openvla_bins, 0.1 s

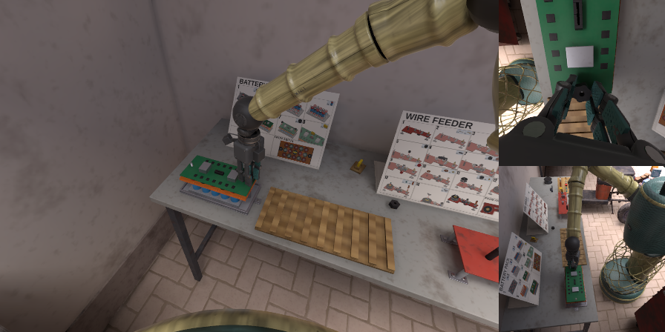R -1 31 767, 0 73 68, 66 -51 55, 27. Base. Camera 667, 0 -73 -68

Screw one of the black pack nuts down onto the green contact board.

128 128 128 128 159 157 22 128 128 128
